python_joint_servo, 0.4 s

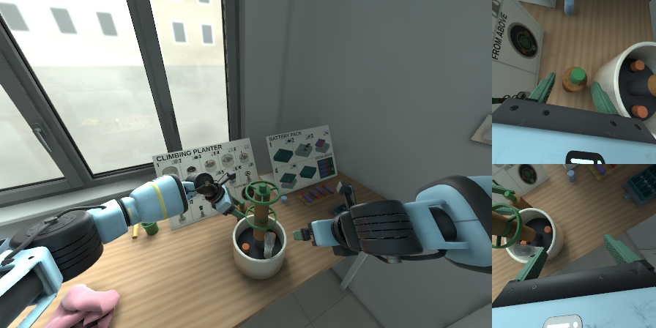R joints 138 50 -119 135 -122 66 87, 468 -191 185, 56 7 -83, 12 -99 0, 108. L joints 99 19 -86 61 -77 50 -40, 655 25 77, 20 -60 -78, -95 -32 1, 68. Torso joints 434. Base. Camera 189 0 568, 86 0 -52, 0 -100 0
right.servo_j([2.401, 0.867, -2.078, 2.357, -2.132, 1.158, 1.523])
right.gripper.move(0.108)
left.servo_j([1.721, 0.329, -1.505, 1.057, -1.351, 0.865, -0.694])
left.gripper.move(0.068)
torso.move(0.434)
base.move(0.000, 0.000, 0.000)

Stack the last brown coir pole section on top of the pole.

right.servo_j([2.399, 0.867, -2.078, 2.356, -2.133, 1.157, 1.523])
left.servo_j([1.691, 0.265, -1.504, 0.967, -1.353, 0.845, -0.726])
